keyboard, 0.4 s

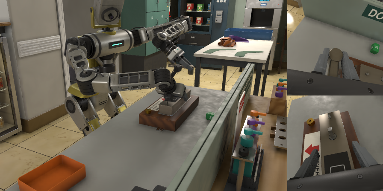R 146 413 1117, 36 61 70, 89 0 -46, 74. L 233 328 1305, 74 61 -27, -34 0 -94, 27. Base. Camera 493, 0 34 94, 100 0 0

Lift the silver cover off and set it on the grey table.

R> x28 L> x27
